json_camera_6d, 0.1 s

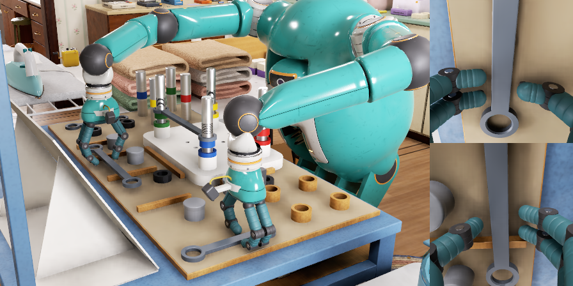R -267 30 1289, 0 94 35, -85 19 -49, 36, tips 0 -28 146, 12 26 147, -12 26 147. L 52 176 967, 1 94 35, -50 -30 81, 28, tips 0 23 129, 12 -22 130, -12 -22 131. Base. Camera 516, 0 -94 -35
{"right": {"position": [-0.267, 0.030, 1.289], "rotation": [0.529, 0.295, -0.796, -0.848, 0.189, -0.494], "gripper": 0.036, "thumb": [0.000, -0.028, 0.146], "index": [0.012, 0.026, 0.147], "middle": [-0.012, 0.026, 0.147]}, "left": {"position": [0.052, 0.176, 0.967], "rotation": [-0.864, 0.185, -0.468, -0.503, -0.297, 0.812], "gripper": 0.028, "thumb": [0.000, 0.023, 0.129], "index": [0.012, -0.022, 0.130], "middle": [-0.012, -0.022, 0.131]}, "base": [0.000, 0.000, 0.000]}

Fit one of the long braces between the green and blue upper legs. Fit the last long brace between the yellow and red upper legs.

{"right": {"position": [-0.266, 0.031, 1.290], "rotation": [0.529, 0.295, -0.796, -0.848, 0.189, -0.494], "gripper": 0.025, "thumb": [0.000, -0.019, 0.146], "index": [0.012, 0.018, 0.147], "middle": [-0.012, 0.018, 0.147]}, "left": {"position": [0.052, 0.176, 0.967], "rotation": [-0.865, 0.185, -0.468, -0.503, -0.298, 0.812], "gripper": 0.022, "thumb": [0.000, 0.019, 0.129], "index": [0.012, -0.017, 0.130], "middle": [-0.012, -0.017, 0.131]}, "base": [0.000, 0.000, 0.000]}
